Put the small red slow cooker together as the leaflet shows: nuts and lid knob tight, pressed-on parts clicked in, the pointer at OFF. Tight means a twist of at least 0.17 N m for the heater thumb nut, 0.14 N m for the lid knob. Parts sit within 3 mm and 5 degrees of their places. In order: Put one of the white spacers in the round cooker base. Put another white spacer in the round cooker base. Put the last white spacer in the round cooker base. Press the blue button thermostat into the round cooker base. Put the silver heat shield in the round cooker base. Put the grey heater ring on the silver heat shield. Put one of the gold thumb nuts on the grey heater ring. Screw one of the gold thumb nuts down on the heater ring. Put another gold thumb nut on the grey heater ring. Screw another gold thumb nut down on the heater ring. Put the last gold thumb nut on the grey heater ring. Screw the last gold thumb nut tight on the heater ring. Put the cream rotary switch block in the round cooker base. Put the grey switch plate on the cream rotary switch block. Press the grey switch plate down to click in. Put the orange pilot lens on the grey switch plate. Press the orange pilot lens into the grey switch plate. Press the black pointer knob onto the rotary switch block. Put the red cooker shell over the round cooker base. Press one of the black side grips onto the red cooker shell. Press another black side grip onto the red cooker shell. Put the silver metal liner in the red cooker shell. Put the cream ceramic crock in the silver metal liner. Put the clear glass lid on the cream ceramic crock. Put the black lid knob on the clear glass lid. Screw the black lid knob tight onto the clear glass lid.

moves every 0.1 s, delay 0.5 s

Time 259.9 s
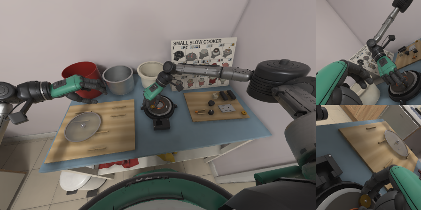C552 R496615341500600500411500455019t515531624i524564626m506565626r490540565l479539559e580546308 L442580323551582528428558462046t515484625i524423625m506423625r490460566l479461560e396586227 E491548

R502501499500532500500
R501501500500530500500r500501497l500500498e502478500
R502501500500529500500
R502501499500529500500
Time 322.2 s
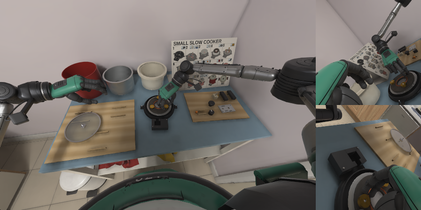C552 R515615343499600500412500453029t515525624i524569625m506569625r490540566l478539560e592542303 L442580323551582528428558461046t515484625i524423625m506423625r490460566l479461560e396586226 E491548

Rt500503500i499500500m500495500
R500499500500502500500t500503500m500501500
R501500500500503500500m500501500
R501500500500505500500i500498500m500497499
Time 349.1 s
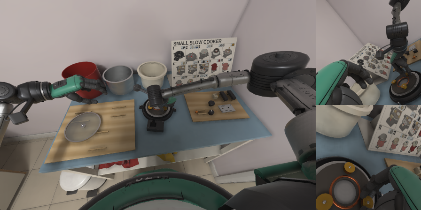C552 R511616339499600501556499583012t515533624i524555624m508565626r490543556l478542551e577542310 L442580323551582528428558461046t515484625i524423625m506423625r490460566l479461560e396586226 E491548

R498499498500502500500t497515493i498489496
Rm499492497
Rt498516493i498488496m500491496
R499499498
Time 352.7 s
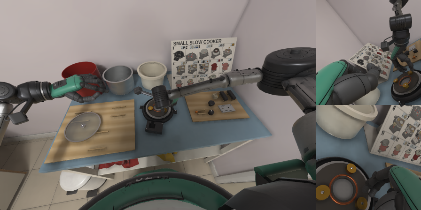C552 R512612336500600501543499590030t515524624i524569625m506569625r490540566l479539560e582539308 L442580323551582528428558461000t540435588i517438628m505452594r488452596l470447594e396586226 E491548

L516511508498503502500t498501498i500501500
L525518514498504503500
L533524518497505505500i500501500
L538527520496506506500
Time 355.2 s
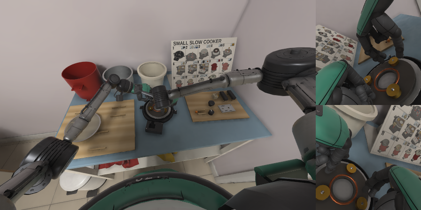C552 R512612336500600501543499590030t515524624i524569625m506569625r490540566l479539560e582539308 L491618348534594498408533476000t521456580i517452625m506457574r490460566l478461560e425586268 E491548

hold
Li500499500
hold
hold
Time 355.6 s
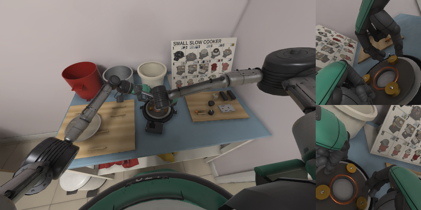C552 R512612336500600501543499590030t515524624i524569625m506569625r490540566l479539560e582539309 L491619349535594499409534477000t521456580i517452624m506457574r490460566l478461560e425586269 E491548

R500503501 L499510499i500499500
R500507501 L499511499
R501510501
R501509501
R500506501499500501500 L499512499
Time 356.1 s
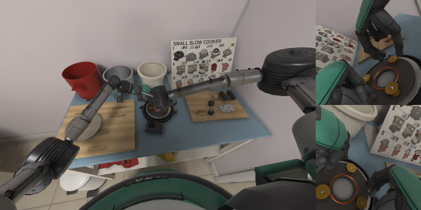C552 R512612336500600501543499590030t515524624i524569625m506569625r490540566l479539560e582539309 L491619349535594499409534477000t521456580i518454624m506457574r490460566l478461560e426586269 E491548

hold
R500501501500500500500
Li499498501
hold
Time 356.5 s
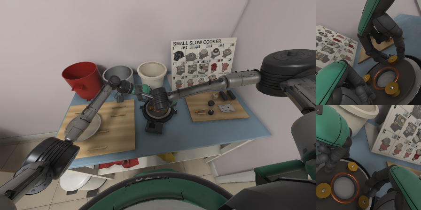C552 R512615336500600501542499591030t515524624i524569625m506569625r490540566l479539560e582541309 L491619349535594499409534477000t521456580i518454624m506457574r490460566l478461560e425586269 E491548

R500500502
Li499496501
Li499497501
Li499496501
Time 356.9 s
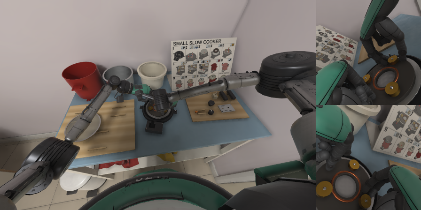C552 R512616336499600501542500591030t515524624i524569625m506569625r490540566l479539560e582541309 L491619349535594499409534477000t521456580i518454624m506457574r490460566l478461560e425586269 E491548

R500501503
hold
Li499495501
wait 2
Rt500505500i500496500m500496500
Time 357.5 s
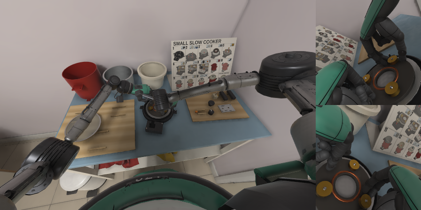C551 R512616336499600501542499591030t515524624i524569625m506569625r490540566l479539560e582541309 L491619349535594499409534477000t521456580i517452624m506457574r490460566l478461560e425586269 E491548

Rt500506500i500495500m500495500
Ri500495500 Li499494501
Rt500505500i500494500m500495500
Rt500499500i500494500m500495500 Li499493501
Rt500502500i500498500m500499500
R500501502t501515495i499493497m500494497r500500499l500501499 Li498492502
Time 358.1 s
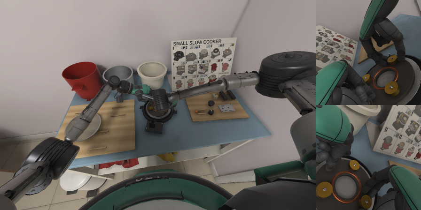C551 R512616336499600501542499591024t515528624i524567626m506566625r490540566l479539560e582541309 L491619349535594499409534477000t521456580i517453624m506457574r490460566l478461560e425586269 E491548

Rt502529489i498488495m499489494r500500497l501500497
Rt503534486i497485494m499486493l501500497 Li498491502
Rt503531487r500500497l501500497 Li498491502
Rt503532486i497484494r500500497l501500497 Li498491502
Rt502527489i498487495m500489495 Li498490502
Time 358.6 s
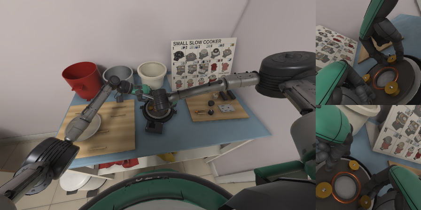C551 R512616336499600501543499591018t515529625i524562626m506563625r490540566l479539559e582541309 L491619349535594499409534477000t521456580i517452624m506457574r490460566l478461560e425586269 E491548

Rt502525491i498488496m500490496r500500497l500500498
Rt501522492i499489496m500491496l500500498 Li498490502
Rr500501497l500501498 Li498490502
Rt501523491m500490496 Li498489502
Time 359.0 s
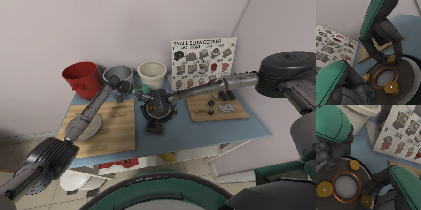C551 R512616336499600501542499591016t516531624i523562625m506562624r490540562l479539555e582541309 L491619349535594499409534477000t521456580i517452625m506457574r490460566l478461560e426586269 E491548

Rt502527489i498487495m500489495l500501499
Rt502530487i497485494m500487494r500501499l500501499
Rt502532486 Li498489502
Ri497485494r499501499l500501499 Li498489502
Rm499486494r499501499
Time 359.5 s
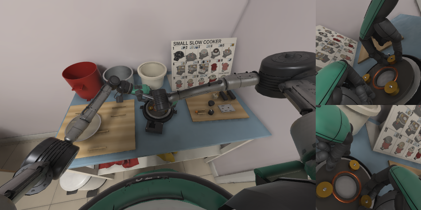C551 R512616336499600501543499590016t516531624i524561625m506562625r490541557l479540552e582541309 L491619349535594499409534477000t521456580i517451625m506457574r490460566l478461560e425586269 E491548

Li498488502
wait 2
R501500502500504500500e496498502
R501500502500508500500e493499503
R501500502499510500500
R501500502499510500500
R501500502500507500500
Rt504524490i498489496m501489495r500501499l500501500
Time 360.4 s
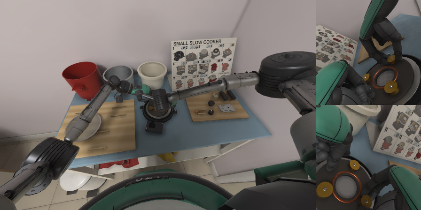C551 R512616336499600501545499589015t515531624i524561625m505562625r490542556l478541551e581541309 L491619349535594499409534477000t521456580i517450625m506457574r490460566l478461560e425586269 E491548

Rt505525490i498488496
Rt506529488i498487495m500487494
Rt505523492i498490497m499490496
Rt505524491i498489496m499489495
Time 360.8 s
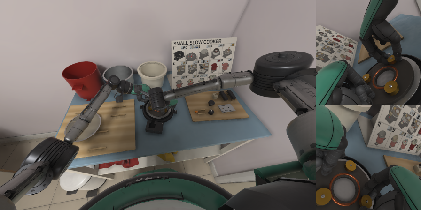C552 R512616336499600501556500583015t513531624i524561625m505562625r490542556l478541551e579542310 L491619349535594499409534477000t521456580i517450625m506457574r490460566l478461560e426586269 E491548

R501500502500503500500t505529488i497487495m499487494
R501500502500510500500t506532486i497485494m500485493
R501500502499511500500
R501500502499506500500 Li498489502
Rt508531486
R501500502500501500500
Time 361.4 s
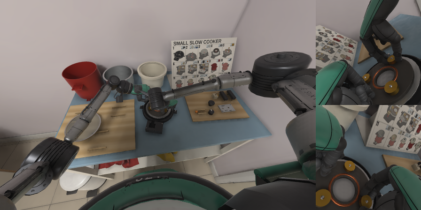C552 R512616336500600501557499582016t513531624i524561625m506563625r490543556l478542551e578542310 L491619349535594499409534477000t521456580i517450625m506457574r490460566l478461560e425586269 E491548

hold
Rt509532486m498485493
R501500502500504500500
R501500502500510500500
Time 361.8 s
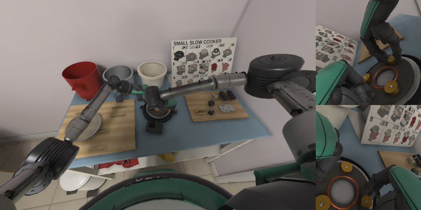C552 R512616336500600501565500576015t512531624i524560625m507563625r490543556l478542551e576544311 L491619349535594499409534477000t521456580i517450625m506457574r490460566l478461560e425586269 E491548

R501500502500511500500t510532486
hold
hold
R501500502499506501500t513532486e496499501 Li498490502
R501500502499510501500
